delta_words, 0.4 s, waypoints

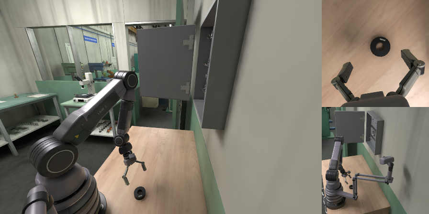R -115 527 431, 38 86 -34, -66 -1 -75, 92. Camera 607, 0 35 94, 100 0 0

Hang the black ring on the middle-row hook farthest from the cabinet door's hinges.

R left 8 down 21 near 11 cw 1
